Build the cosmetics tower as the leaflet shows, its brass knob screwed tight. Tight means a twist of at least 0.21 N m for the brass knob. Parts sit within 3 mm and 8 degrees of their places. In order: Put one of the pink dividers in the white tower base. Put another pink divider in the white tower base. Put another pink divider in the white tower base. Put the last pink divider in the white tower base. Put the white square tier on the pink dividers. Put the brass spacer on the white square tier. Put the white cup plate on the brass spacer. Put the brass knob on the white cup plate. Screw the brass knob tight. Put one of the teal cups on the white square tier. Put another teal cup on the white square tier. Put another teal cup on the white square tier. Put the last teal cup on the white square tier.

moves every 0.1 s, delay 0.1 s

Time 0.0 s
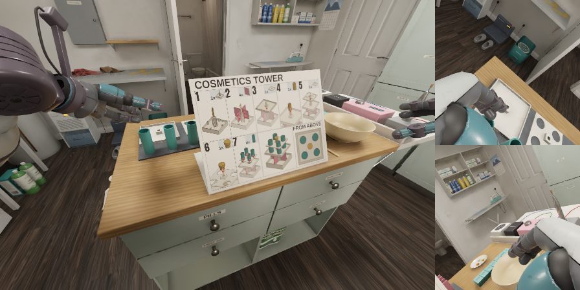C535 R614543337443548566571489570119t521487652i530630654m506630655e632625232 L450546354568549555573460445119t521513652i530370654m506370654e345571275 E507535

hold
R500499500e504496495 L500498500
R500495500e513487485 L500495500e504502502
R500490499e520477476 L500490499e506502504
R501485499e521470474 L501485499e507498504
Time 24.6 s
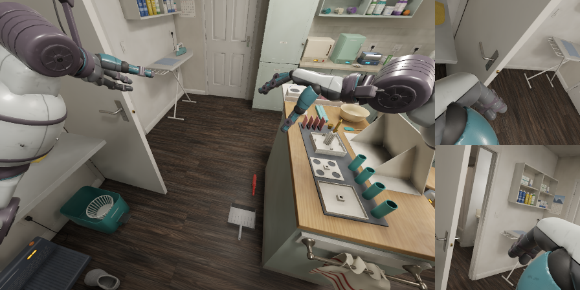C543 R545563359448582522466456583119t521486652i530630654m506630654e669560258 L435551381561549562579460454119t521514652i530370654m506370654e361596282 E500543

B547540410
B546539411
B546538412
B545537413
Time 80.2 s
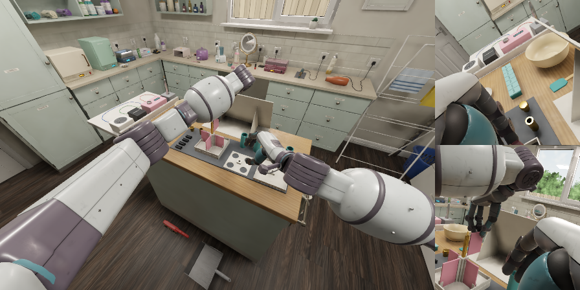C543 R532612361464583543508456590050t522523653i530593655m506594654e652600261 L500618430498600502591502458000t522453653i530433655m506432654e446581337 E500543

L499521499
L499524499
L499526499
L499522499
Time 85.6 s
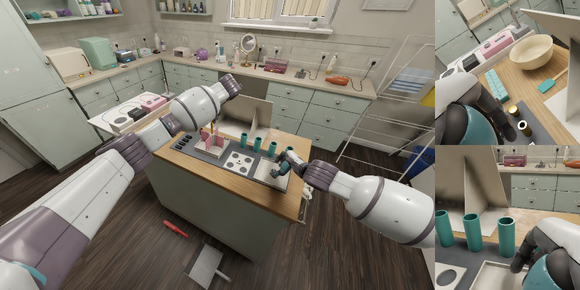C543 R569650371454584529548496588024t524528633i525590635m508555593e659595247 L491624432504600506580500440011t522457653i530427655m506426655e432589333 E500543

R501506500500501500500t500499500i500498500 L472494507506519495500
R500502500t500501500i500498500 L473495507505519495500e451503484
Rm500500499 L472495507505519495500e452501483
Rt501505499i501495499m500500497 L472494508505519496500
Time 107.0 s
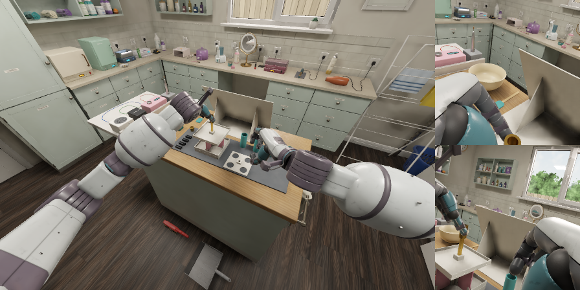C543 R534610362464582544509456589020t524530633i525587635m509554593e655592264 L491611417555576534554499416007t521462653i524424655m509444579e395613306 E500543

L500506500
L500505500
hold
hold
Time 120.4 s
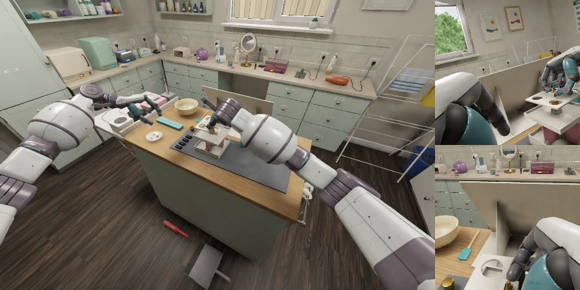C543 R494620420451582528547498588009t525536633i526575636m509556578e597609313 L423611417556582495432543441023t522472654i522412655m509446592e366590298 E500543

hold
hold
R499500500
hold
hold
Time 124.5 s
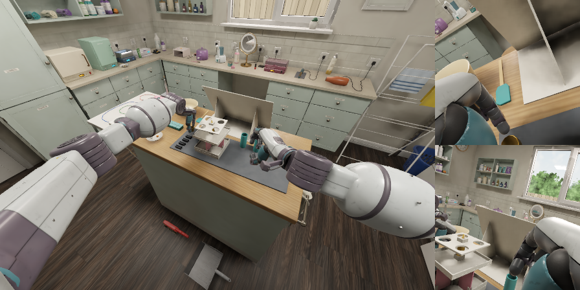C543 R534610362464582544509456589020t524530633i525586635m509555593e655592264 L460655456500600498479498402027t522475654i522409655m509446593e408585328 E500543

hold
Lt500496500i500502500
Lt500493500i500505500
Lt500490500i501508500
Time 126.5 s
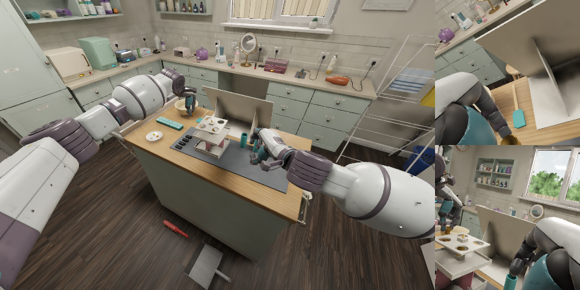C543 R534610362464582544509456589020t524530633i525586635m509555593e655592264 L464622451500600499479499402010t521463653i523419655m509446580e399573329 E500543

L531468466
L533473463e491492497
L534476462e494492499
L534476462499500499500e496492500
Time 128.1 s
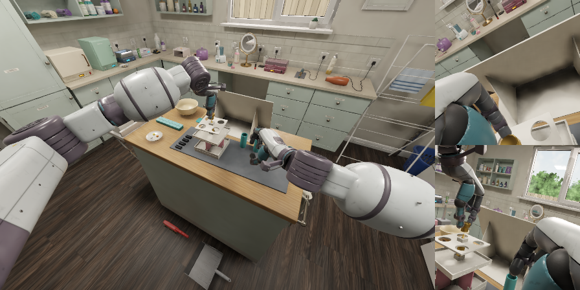C543 R534610362464582544509456589020t524530633i525586635m509555593e655592264 L493605417500600500479500402011t521463653i523419655m509445579e394570327 E500543

hold
L499502500501500499500
L499504499501500498500
L499505499
L499505500
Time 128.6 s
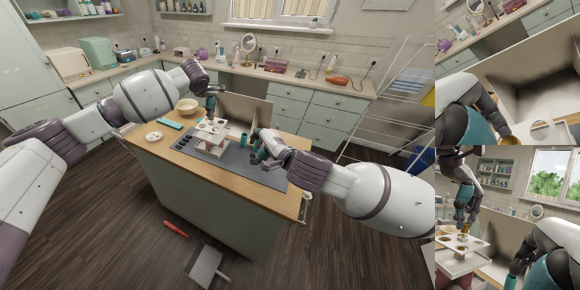C543 R534610361464582544509456589020t524530633i525586635m509555593e655592264 L493607417502600501479501402011t521463653i523419655m509445579e393571326 E500543

L500505501
L500506500
L500505500e498499499
L500504500
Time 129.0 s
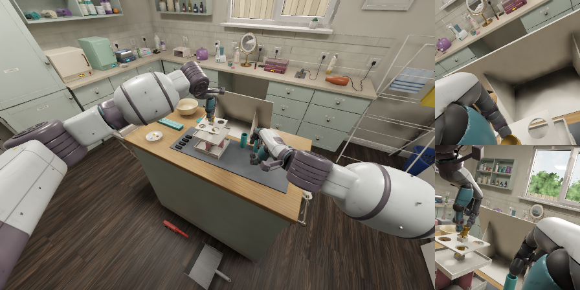C543 R534610361464582544509456589020t524530633i525586635m509555593e655592264 L493609417502600501479501402011t521463653i523419655m509445579e393573326 E500543

L500504500501500500500
L500505500
hold
L500500500
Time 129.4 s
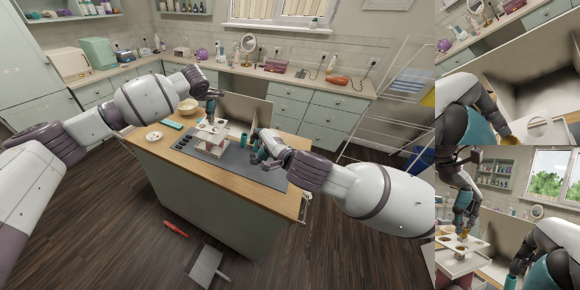C543 R534610362464582544509456589020t524530633i525586635m509555593e655592264 L493610418502600502479502402011t521463653i523419655m509445579e393573326 E500543

hold
hold
hold
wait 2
L500500500t501494499i501505499m500500501
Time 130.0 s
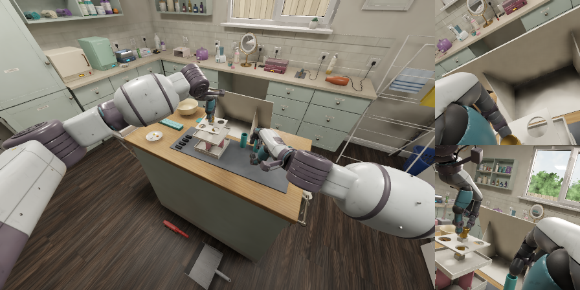C543 R534610362464582544509456589020t524530633i525586635m509555593e655592264 L493610417502600502479502402011t521463653i523419655m509445579e393573325 E500543

Lt500504500i500496500m500500503
Lt500505500i500495500m500500504
hold
Lm500500503
hold
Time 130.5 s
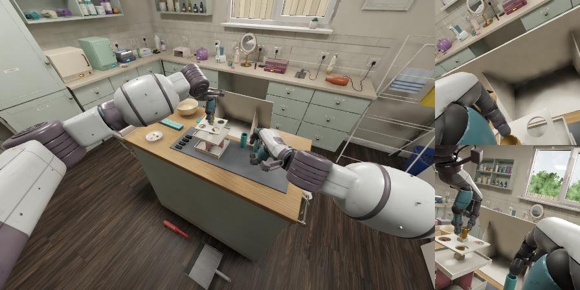C543 R534610362464582544509456589020t524530633i525586635m509555593e655592264 L493610417502600502479502402018t521468653i523414655m509445583e393573325 E500543

Lt500499500i500501500m500500502
Lt500495499i500505499
Lt501489499i501511499m500500502
Lt501486498i501514498
Lt498488498i502512498
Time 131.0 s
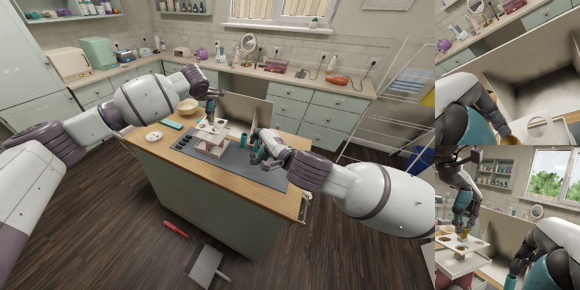C543 R534610362464582544509456589020t524530633i525586635m509555593e655592264 L493610417502600502479502402011t521463653i523419655m509445586e393573325 E500543

Li503512497
Lt496488497i504512497
Lt496488497i505513497m500500501
Lt496486498i506513497
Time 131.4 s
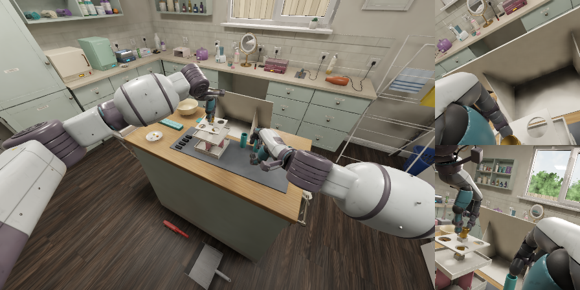C543 R534610362464582544509456589020t524530633i525586635m509555593e655592264 L493610417502600502479502402010t518462653i526419655m509445586e393573325 E500543

Lt496485498i506514497
Lt497485498i505515496
Lt499485498i503515496
Lt501486498i500515496
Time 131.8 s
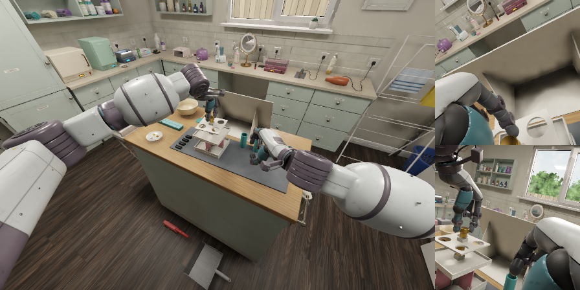C543 R534610362464582544509456589020t524530633i525586635m509555593e655592264 L493610417502600502479502402003t508457653i536423655m509445587e393573326 E500543

Lt496498500i502503500
Lt495502500i503500500
Lt495503500i503498500
Lt500506500i499496500
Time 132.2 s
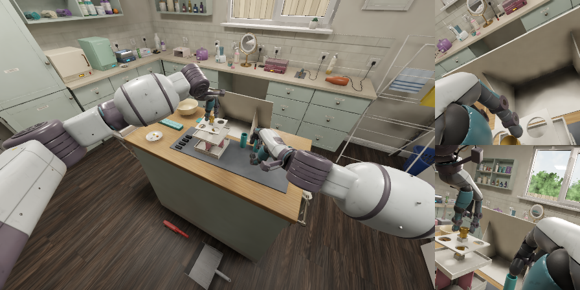C543 R534610362464582544509456589020t524530633i525586635m509555593e655592264 L493610417502600502479502402000t502456653i541425655m509445587e393573326 E500543

Lt508509500i492492500
Lt516510500i486491500
Lt517508500i485493500
Lt511501499i490499499
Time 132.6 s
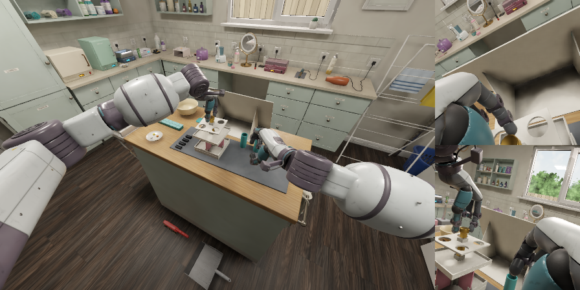C543 R534610362464582544509456589020t524530633i525586635m509555593e655592264 L493610417502600502479502402014t513465653i531416655m509445587e393573325 E500543

Lt506493499i496507499
Lt503487498i500513498
Lt499488498i501513498
Lt498489498i502512498
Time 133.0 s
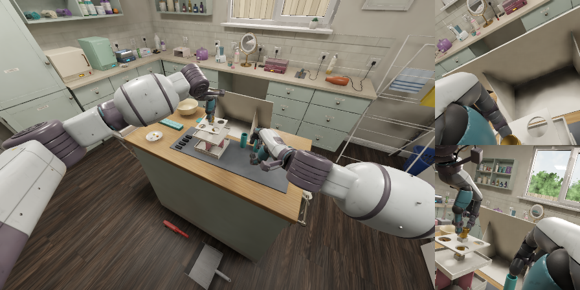C543 R534610362464582544509456589020t524530633i525586635m509555593e655592264 L493610417502600502479502402011t521463653i524419655m509445587e393573325 E500543

Lt497488497i503512497
Lt497488498i505512497
Lt496487498i506513497
Lt496485498i506514497
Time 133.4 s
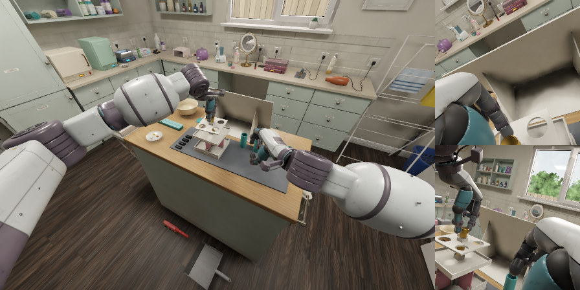C543 R534610362464582544509456589020t524530633i525586635m509555593e655592264 L493610417502600502479502402009t517462653i527420655m509445587e393573325 E500543

Lt497485498i505515497
Lt498485498i503515496
Lt500485498i501515496
Lt496497500i503504499
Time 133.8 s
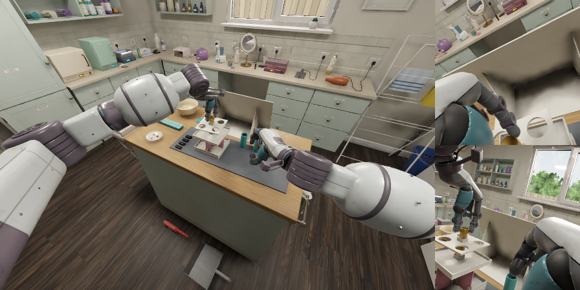C543 R534610362464582544509456589020t524530633i525586635m509555593e655592264 L493610417502600502479502402001t507457653i537424655m509445587e393573326 E500543

Lt496500500i503501500
Lt495503500i503499500
Lt498504500i501497500
Lt505508500i495493500
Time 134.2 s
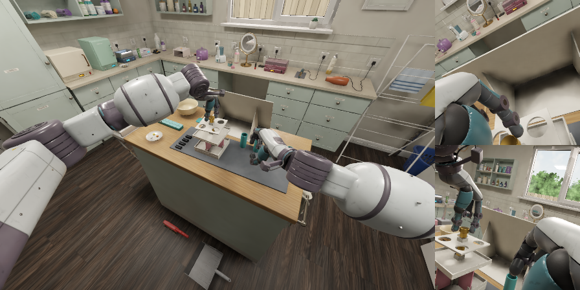C543 R534610361464582544509456589020t524530633i525586635m509555593e655592264 L493610417502600502479502402001t502457653i542425655m509445587e393573325 E500543

Lt513510500i488491500
Lt517509500i484492500
Lt513504500i487497500
Lt508496499i494504499
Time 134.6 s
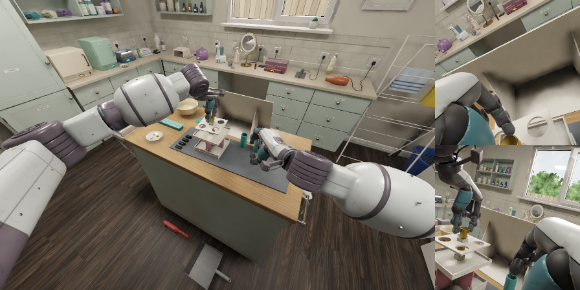C543 R534610362464582544509456589020t524530633i525586635m509555593e655592264 L493610417502600502479502402016t517467653i527415655m509445587e393573325 E500543

Lt504489498i499511498
Lt502487497i501513497
Lt499488498i502512498
Lt498489498
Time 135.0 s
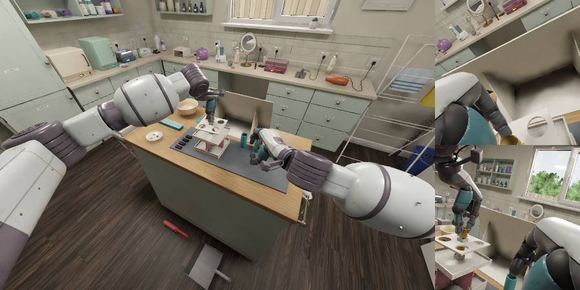C543 R534610362464582544509456589020t524530633i525586635m509555593e655592264 L493610417502600502479502402011t521463653i523419655m509445587e393573325 E500543

Lt496488497i504512497
Lt496487497i505513496
Lt496486497i506514496
Lt496485498i505514497
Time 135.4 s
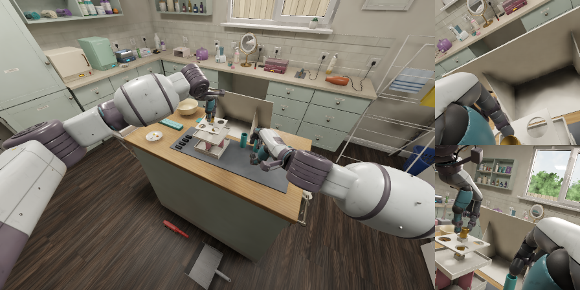C543 R534610362464582544509456589020t524530633i525586635m509555593e655592264 L493610417502600502479502402009t515462653i528420655m509445587e393573325 E500543

Lt497484498i504515497
Lt499484499i502515497
Li500515496
Lt496499500i503503499
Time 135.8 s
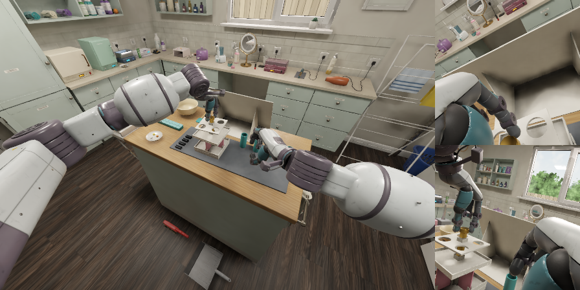C543 R534610362464582544509456589020t524530633i525586635m509555593e655592264 L493610417502600502479502402000t506456653i537425655m509445587e393573326 E500543

Lt495502500i504500500
Lt496503500i503498500
Lt501506500i498495500
Lt510509500i491491500
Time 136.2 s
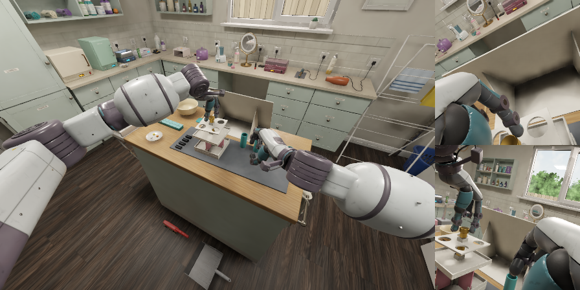C543 R534610361464582544509456589020t524530633i525586635m509555593e655592264 L493610417502600502479502402002t501457653i542425655m509445587e393573325 E500543

Lt516510500i485491500
Lt516507500i486494500
Lt510500499i491501499
Lt505492498i497509498
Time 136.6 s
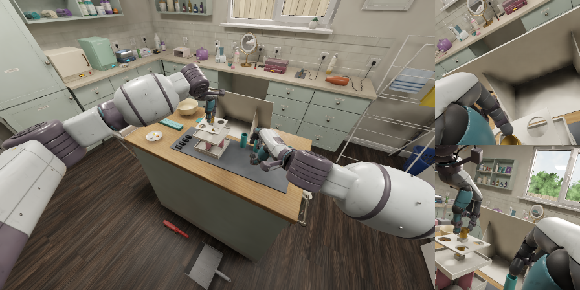C543 R534610362464582544509456589020t524530633i525586635m509555593e655592264 L493610417502600502479502402016t519467653i526415655m509445587e393573325 E500543

Lt502487498i500513498
Lt499488498i501512498
Li502512498
L500501500t497488497i503512497
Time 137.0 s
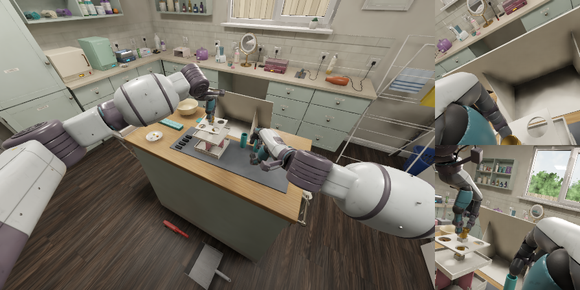C543 R534610362464582544509456589020t524530633i525586635m509555593e655592264 L493610417502600502479502402010t520463653i523419655m509445587e393573325 E500543

Lt496488497i505512497
Lt495486497i506513496
Lt496485498i506514497
Lt497484498i505514497
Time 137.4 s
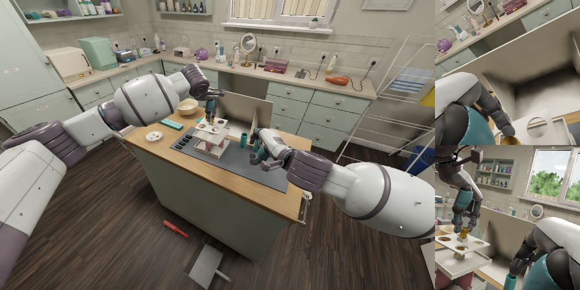C543 R534610362464582544509456589020t524530633i525586635m509555593e655592264 L493610417502600502479502402008t514461653i530421655m509445587e393573325 E500543

Lt498484498i503515497
Lt500485498i501515496
Lt496497500i503504499
Lt496501500i504500500
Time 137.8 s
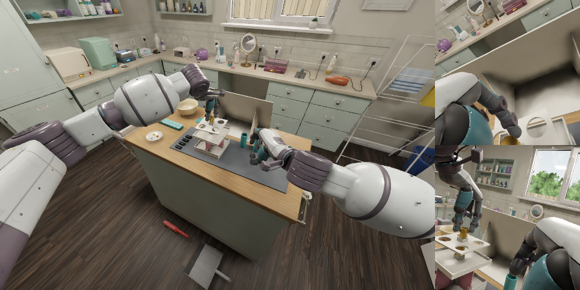C543 R534610362464582544509456589020t524530633i525586635m509555593e655592264 L493610417502600502479502402000t505454653i539426655m509445587e393573326 E500543

Lt496503500i504498500
Lt499505500i500496500
Lt506509500i493493500
Lt514510500i486491500
